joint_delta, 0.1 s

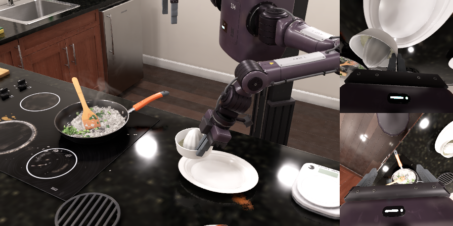R joints 148 9 -103 95 -84 56 172, 375 17 396, 0 0 -100, 0 100 0, 110. L joints 87 108 -94 116 -58 6 96, 398 452 109, 40 -19 -90, 8 98 -17, 3. Torso joints 812. Camera 740 1345 807, -23 -83 -51, -96 26 0

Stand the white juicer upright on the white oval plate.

R499500499500500499500500 L504569458504527504458497
